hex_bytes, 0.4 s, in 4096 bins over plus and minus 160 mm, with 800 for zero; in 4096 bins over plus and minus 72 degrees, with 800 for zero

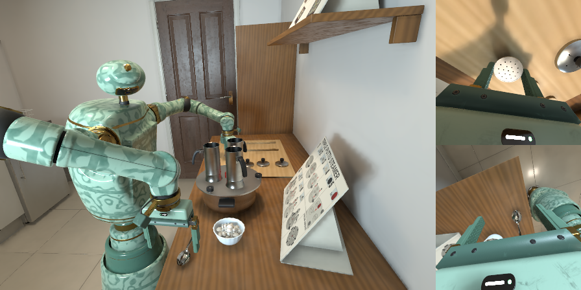R -138 427 477, 0 100 0, -98 0 19, 110. L 36 526 1315, 0 100 0, 40 0 -92, 58. Base. Camera 1388, -2 33 94, 100 6 0

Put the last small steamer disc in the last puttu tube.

8008008008008008000007689F34038008008008FC800800800
